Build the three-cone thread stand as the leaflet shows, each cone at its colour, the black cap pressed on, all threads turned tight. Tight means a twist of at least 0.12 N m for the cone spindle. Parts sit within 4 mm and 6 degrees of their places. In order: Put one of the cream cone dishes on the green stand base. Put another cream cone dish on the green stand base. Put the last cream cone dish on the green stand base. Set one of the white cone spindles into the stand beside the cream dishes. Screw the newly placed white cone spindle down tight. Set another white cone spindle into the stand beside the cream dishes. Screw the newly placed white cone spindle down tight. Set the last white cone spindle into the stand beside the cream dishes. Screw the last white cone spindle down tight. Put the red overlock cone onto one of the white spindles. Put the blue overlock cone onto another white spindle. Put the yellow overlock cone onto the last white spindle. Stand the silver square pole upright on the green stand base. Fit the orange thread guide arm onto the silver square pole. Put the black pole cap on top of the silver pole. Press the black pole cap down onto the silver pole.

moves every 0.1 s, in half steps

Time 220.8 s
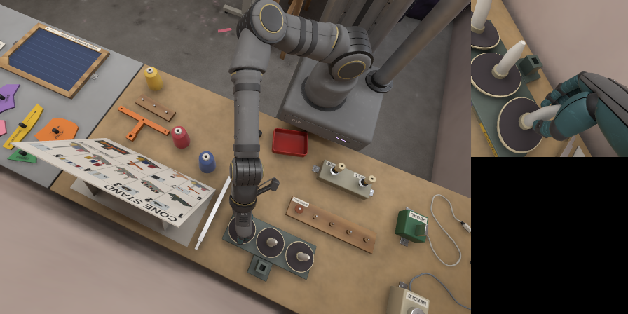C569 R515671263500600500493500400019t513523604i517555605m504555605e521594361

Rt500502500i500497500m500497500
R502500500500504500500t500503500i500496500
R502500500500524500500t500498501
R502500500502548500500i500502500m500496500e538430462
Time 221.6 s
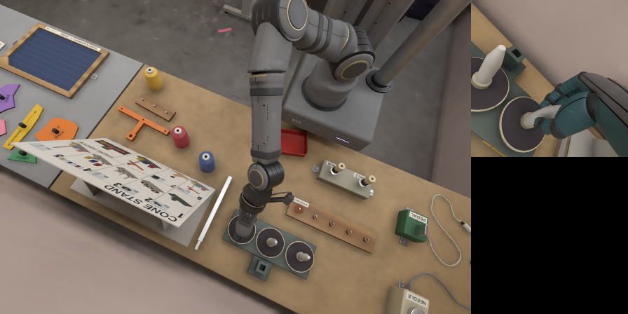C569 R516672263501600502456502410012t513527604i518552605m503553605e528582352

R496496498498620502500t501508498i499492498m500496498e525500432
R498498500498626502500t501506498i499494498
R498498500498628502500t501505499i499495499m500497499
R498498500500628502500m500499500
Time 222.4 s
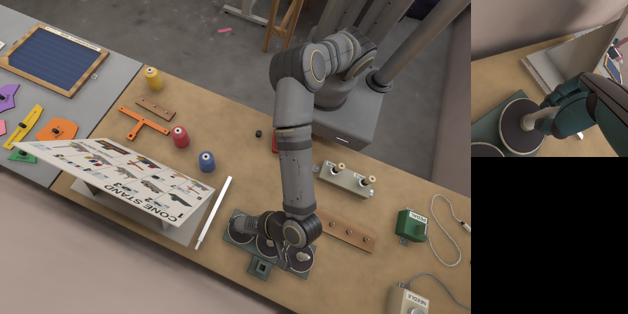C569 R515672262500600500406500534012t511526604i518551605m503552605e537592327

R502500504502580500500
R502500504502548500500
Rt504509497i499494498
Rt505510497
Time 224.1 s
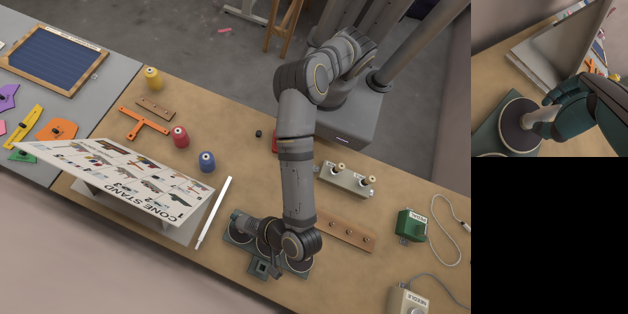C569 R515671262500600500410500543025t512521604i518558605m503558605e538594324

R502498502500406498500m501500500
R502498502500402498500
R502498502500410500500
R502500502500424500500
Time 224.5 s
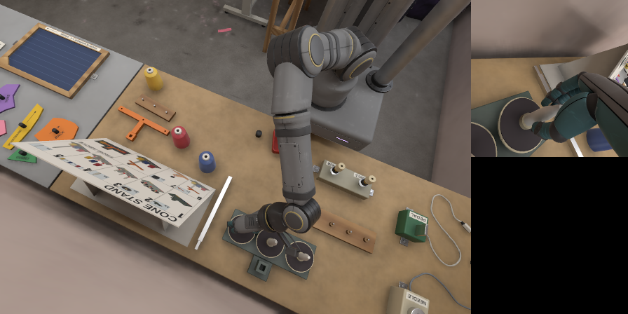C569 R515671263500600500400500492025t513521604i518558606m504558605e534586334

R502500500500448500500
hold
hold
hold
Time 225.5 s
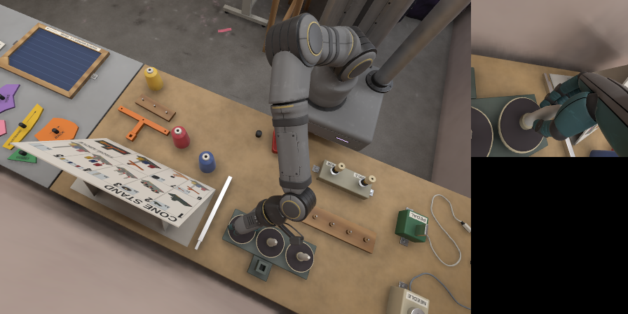C569 R515671262500600500403500476016t513524604i518553606m504553605e533584338

Ri500499499m500495500
Rt500504500m500499500
R500498500500502500500t501509497i499491498m500497498
R500500500500512500500t502518493i499485495m500494496
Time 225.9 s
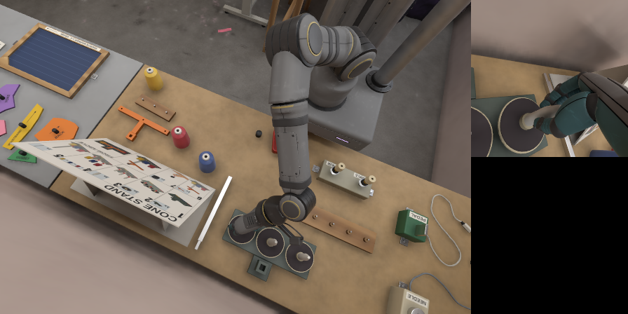C569 R515671262500600500403500476012t513527604i518552605m504551605e533584338

R500502500500524500500t502519492i499484494m500492496
R500502500500530500500t502519492i499484494
R500502500500532500500
R500502500500538500500t503520492m500492497
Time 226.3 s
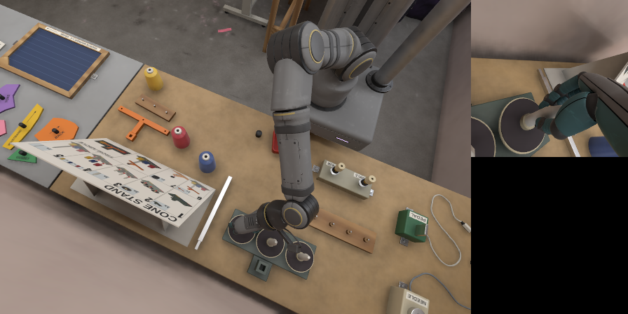C569 R515672262500600500400500492010t511528604i519550605m503551605e534585335

R500502500500544500500t504523491i498484494m500491497
R500500500500548500500t505525489i498482492m501490496e507526469
R500500502502548500500t507527487i498481491m501489495
R500502502500544500500
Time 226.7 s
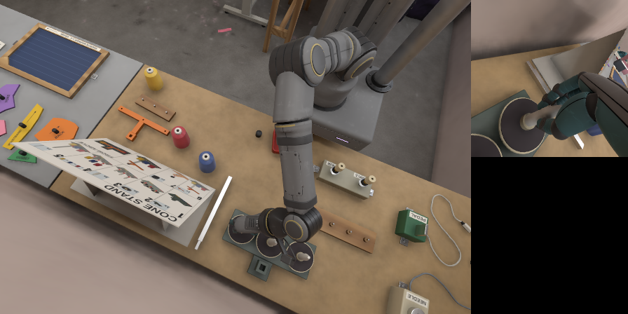C569 R515672262500600500402500518009t509528603i519549605m504551605e536589330

R500502500500536500500i496483492
R502500502500524500500t510527487
hold
hold
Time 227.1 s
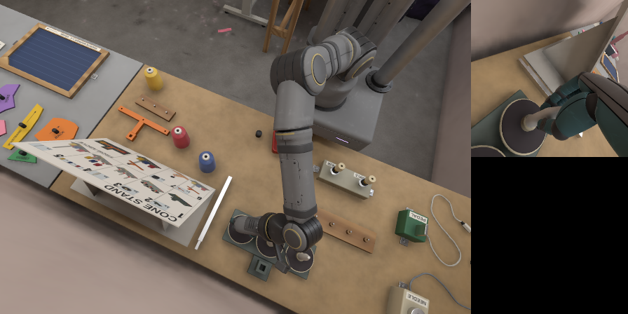C569 R515672262499600500405500530010t508528603i516550605m503550605e537591327

hold
hold
R502502504500516498500
R502502504500530498500
R504502504502530498500t512528487
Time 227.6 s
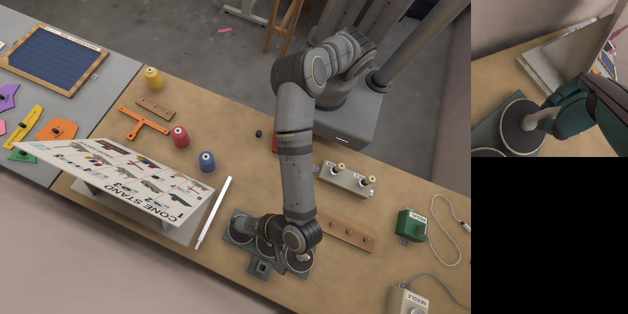C569 R515672262500600500407500536010t508528603i516550605m503550605e537592326

hold
hold
hold
hold
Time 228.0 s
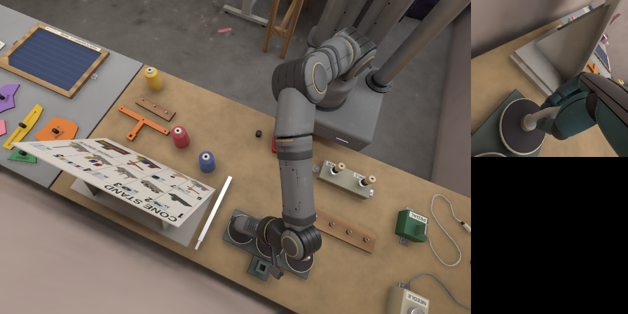C569 R515672262500600501410500544010t509528604i516550605m503550605e538594325

R504500502500512500500
R504500502500522500500
R504502502500522500500
hold
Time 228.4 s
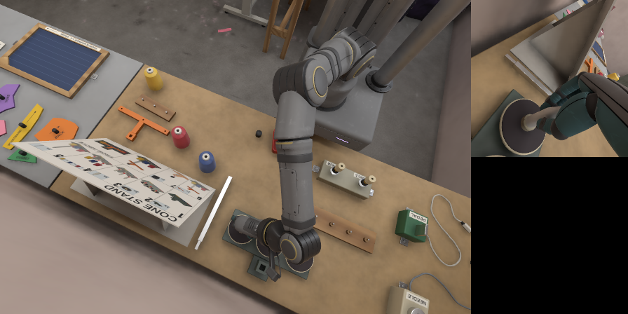C569 R515672262500600500413500549010t509528604i516550605m503550605e538595323

hold
hold
Rt513528486
hold
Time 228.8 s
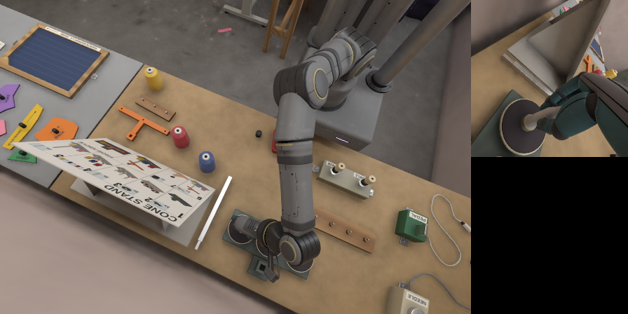C569 R515672262499600500415499553010t509528603i516549605m503551605e539595323

R504500502t507515495i501490497m500495498
R504498502500500498500t499500500i500499500m500499500
Rt500499500i499501500m500501500
R502498502t500498500i499501500m500501500
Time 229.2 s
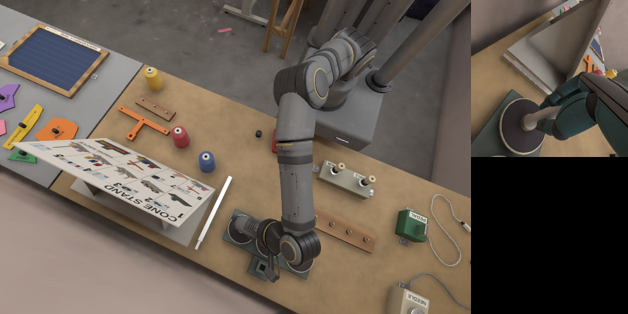C569 R515672262500600500415500553013t508526604i517551606m503552606e539595323

Rt501498499i499502499m500502499
R502496502t501497500m500502500
R502484502t502492500i500508499m501509499
R500464502t502487501i500515499m501513500
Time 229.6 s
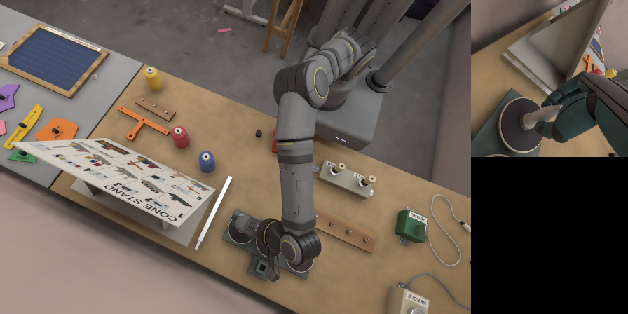C569 R515671262500600501415500553019t509523603i516555605m503555605e539595323

R498442502t503484501i501521499m501517500
R496424504t502482501i501519500m500517500
R486424521500496500500t502486500m500513500
R467436549500490500500i501505501m500508500
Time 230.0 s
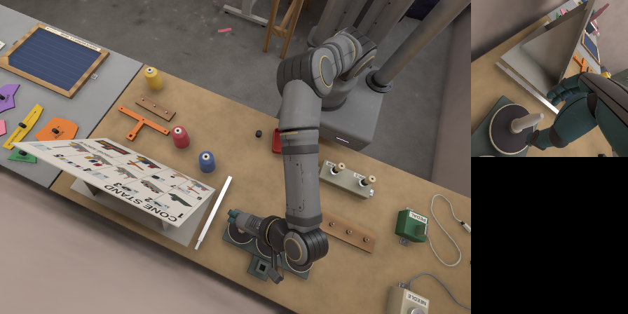C569 R515662262500600500415500553055t512507605i517576605m503573605e539589326

R446460577500484500500e471444583
R433482598500480500500t500498500
R426500607500478500500
R424508611500478500500
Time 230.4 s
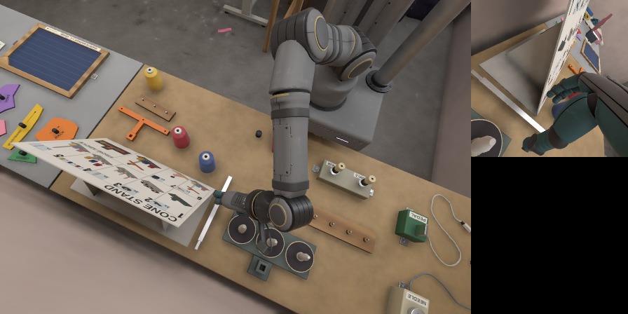C569 R505656276500600500410500544066t513500604i518579606m504578605e535580340

R424512613500476500500
R424512613500476500500
R424512613500476500500e500470595
R424512611502478500500e504476591
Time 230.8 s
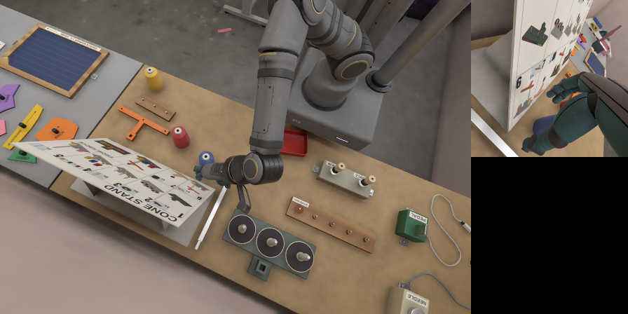C569 R494658292500600500406500533066t512500604i518579606m504578605e534574356

R424512611502478500500e507482587
R424512611500476500500
R424512611500476500500
R424512611500476500500
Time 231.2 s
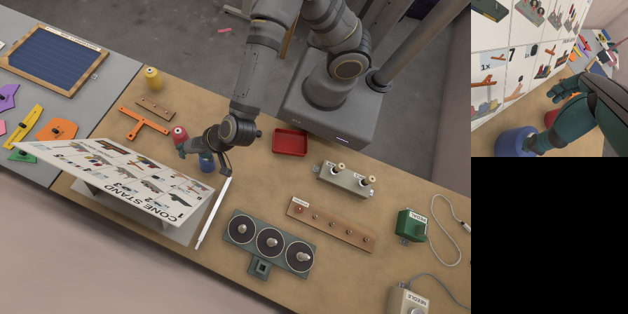C569 R480660312500600500402500518066t512500604i518579606m504578605e535571370

R424512609500478500500
R426512607500478500500
R436510596500480500500e506510559
R448508577500484500500
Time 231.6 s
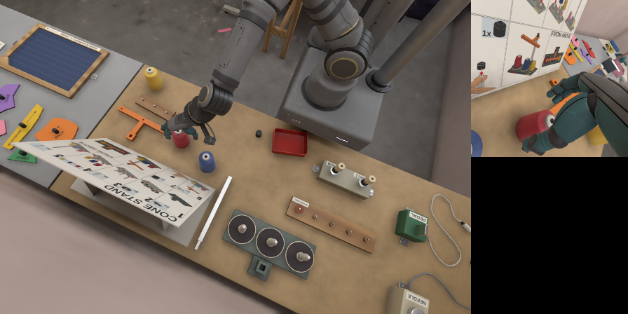C569 R469662330500600500400500506066t512500604i518579606m504578605e537571380

R462506554500488500500
hold
hold
hold
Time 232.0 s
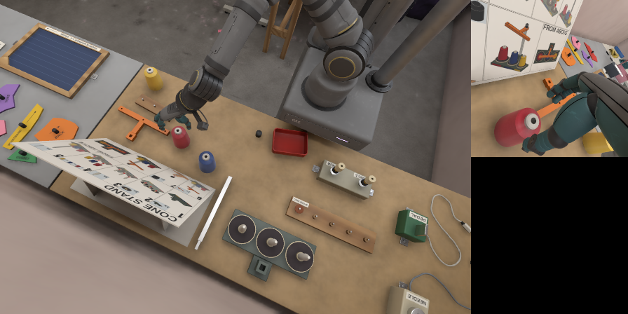C569 R464663337501600500400501501066t512500604i518579606m504578605e537572384

hold
hold
R502522498
R502544498500500502500
R504562498
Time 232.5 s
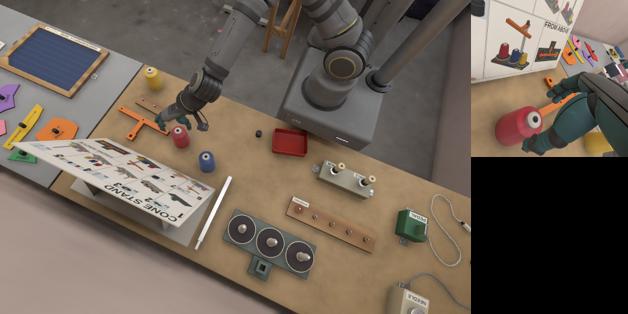C569 R464666337500600500400500501066t512500604i518579606m504578605e536574384

R502566498
R502558498
R500546498
R500528500e485520504
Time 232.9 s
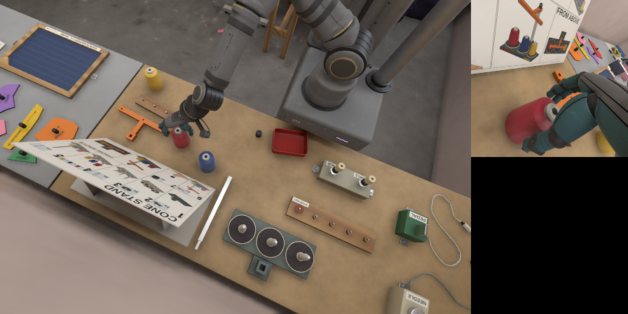C569 R464675337500600500400500501066t512500604i518579606m504578605e532578383

hold
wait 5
R500498498
hold
hold
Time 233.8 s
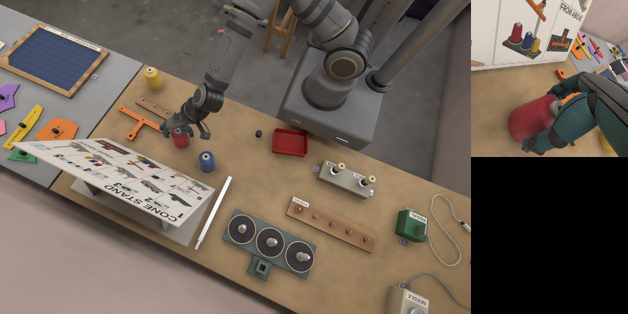C569 R465677337500600500400500501066t512500604i518579606m504578605e531580384

Rt500506500i500496500m500494500
Rt500512500i500490500m500489500
Rt500512500i500490500m500488500
Rt500505500i500490500m500495500
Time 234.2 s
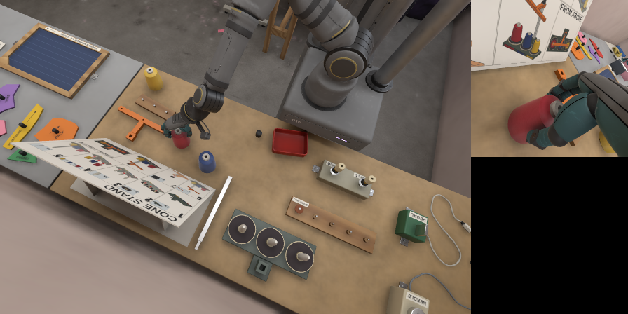C569 R465677337500600500400500501047t513510604i518569606m504568605e531580384

Rt500499500i500496500m500495500
Rt500499500i500500499m500499500
Rt501518498i500491499m500494499
Rt503535491i500480495m500490497
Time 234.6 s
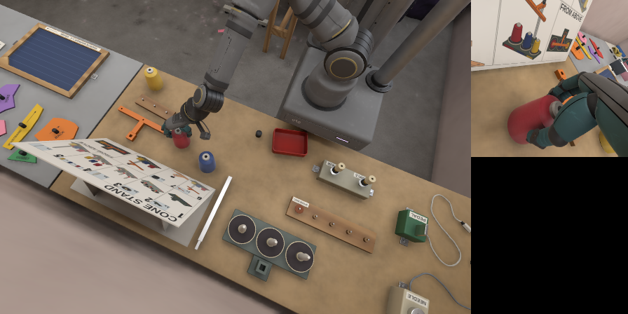C569 R465677337500600500400500501044t513511605i518567605m503567605e531580384

Rt504544484i499473493m500486496
Rt503539487i499475493
R500490500t503535489i499476494m501485496
R500476500t502529492i500480496m501488497
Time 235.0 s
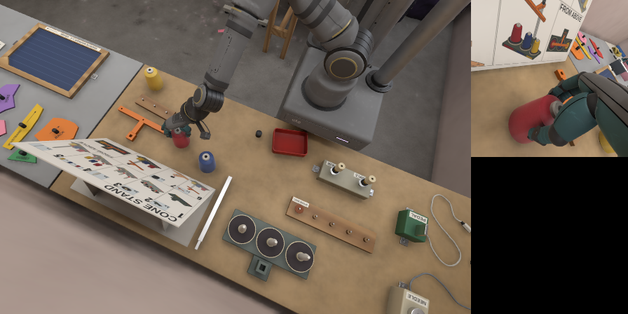C569 R465677337500600500400500501042t513512605i518566605m503567605e531579384

R500450500t501522495i500486497m501491498
R500422498t501516498i499490499m500493499e536458500
R503394494t500512498i499492499m500494499e550446501
R509376489500496500500t500509499i499494499m500495499e560442500
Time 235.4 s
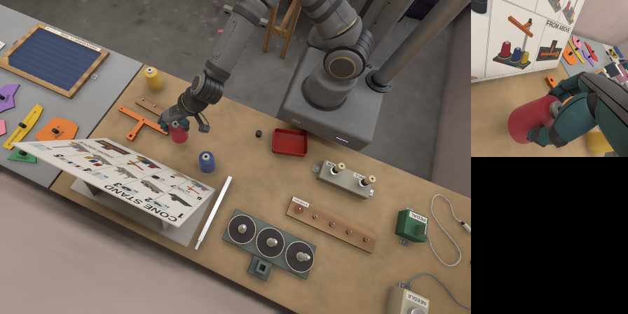C569 R465664336499600500400499501043t513511605i518566605m503567605e536573384

R525376472500490500500t500508499i500496499m500496499e566440499
R547390451500480500500t500509499i500495499
R570416427500470498500t501515498i500491499m500494499
R586448411502462498500t502523496i499486498m501491498
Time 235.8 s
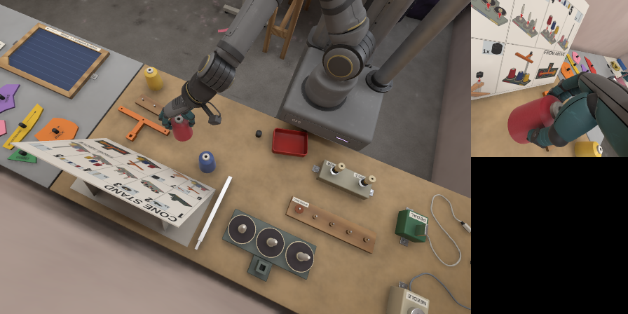C569 R472647328499600500401499489043t513510604i518566605m503567605e547564383

R597474402500458498500t502526495i499484498m501490498
R601490398500456500500
R603498396500456500500t502524495i499485497m500491498
R602500396500456500500t501523495i499486497
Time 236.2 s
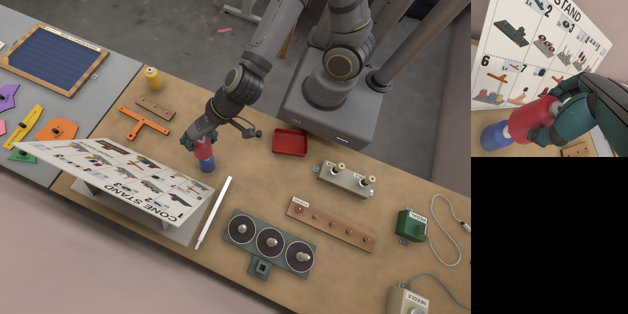C569 R486645314499600500405499469042t513511605i518566605m504566605e552560380

R602500396500456498500t501521496i500488498m500492498
R602500396500456498500t501519496i500489498m501493498
R603500396500456498500t501518497
R603500396500456500500t501517498i499490499
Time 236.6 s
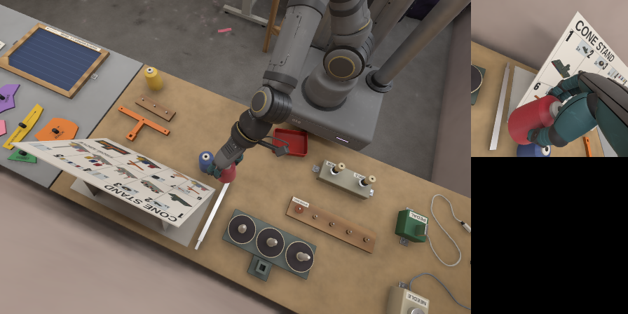C569 R505645295500600500417500444043t513511604i518566605m504566605e552559376

R602498396500456500500i499491499m500494499
R602498396500456500500t501516498
R602498396498456498500t501517497
R602498396498456498500
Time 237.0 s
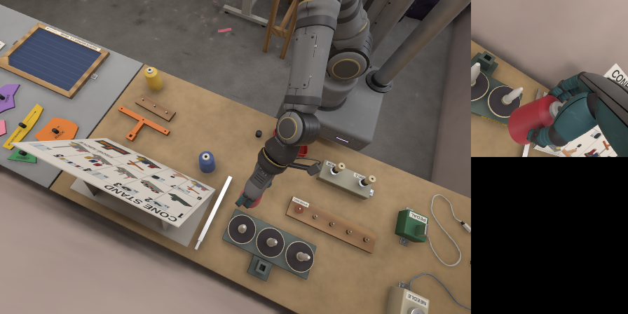C569 R519645280499600501431500427043t513511605i518566605m503567605e548561369

R603500396500456498500t501518497i499489498
R602500396500456500500
R603500396500456500500
R601498398498456500500t501519497m500492498
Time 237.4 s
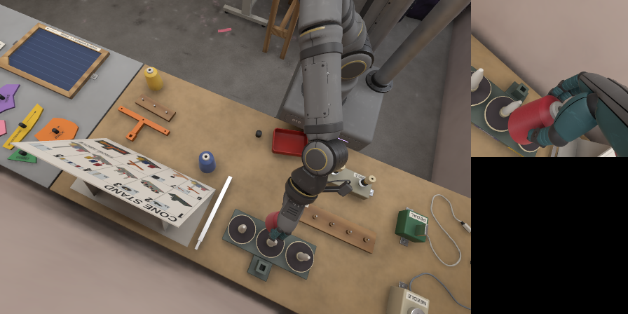C569 R538644261500600501454500411043t513511604i517566605m503567605e543565359

R601498398498456500500i500488498
R599498400500458498500
R585508415500464498500
R563522436500474500500
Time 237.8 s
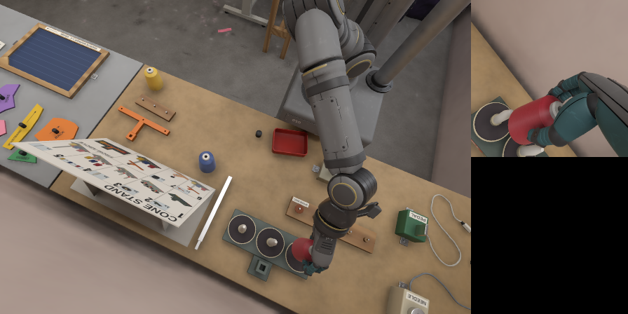C569 R553645246500600501475501403043t513511604i518566605m503566605e539572345

R538526462498484500500
R518520482
hold
R500502498500498500500
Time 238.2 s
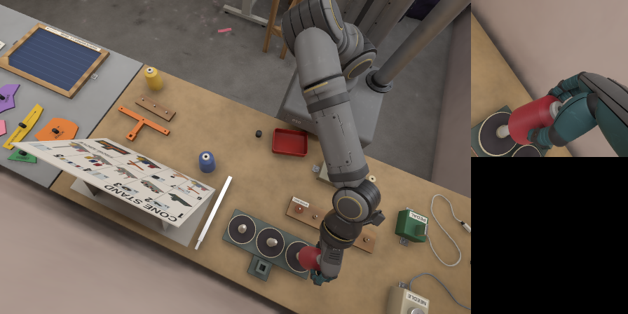C569 R557648243500600500480500402043t513511604i518566605m503566605e539575340

hold
R500498500
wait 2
R500504502498500498500
R502510504496500496500
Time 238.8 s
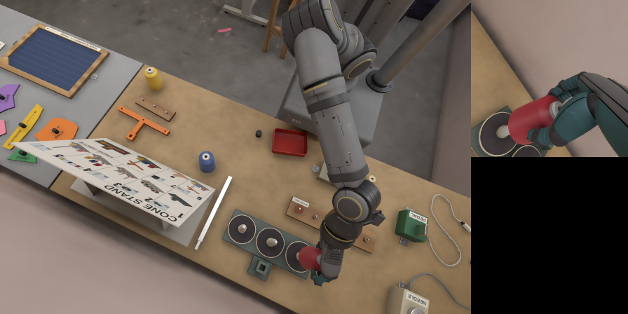C569 R557648242500600500480500402043t513511604i518566605m503566605e539576340

R502516504
R502524504
R500538502
R500552500
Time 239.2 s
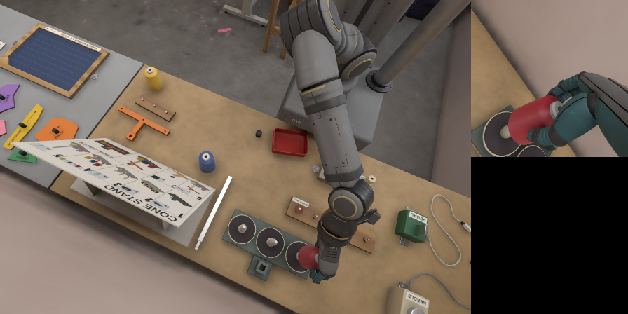C569 R558651243502600499480499402043t513511604i518566605m503566605e538576340

R500560500
R500566500
R500566500e492528477
R500562500e492528479
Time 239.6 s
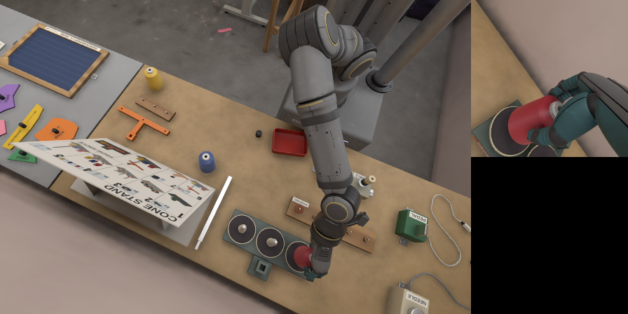C569 R558661243502600499480499402043t513511604i518566605m503566605e538580336

R500548500e492526483
R500534500
R498518502
hold
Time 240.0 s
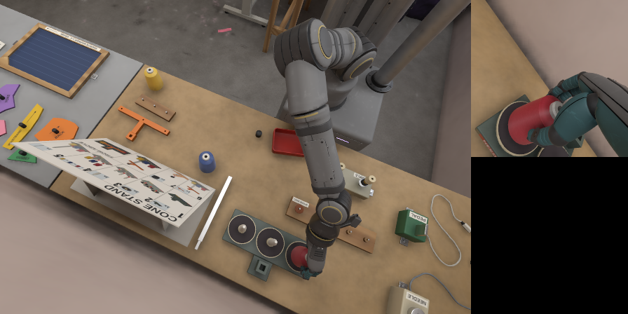C569 R558669243502600499480499402043t513511604i518566605m503566605e537583334

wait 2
R500500500t500514498i499492499m501495499
Rt500505500i500497500m500498500
Rt500499500i500501500m500501500
R498494500t500499500i500501500m500501500
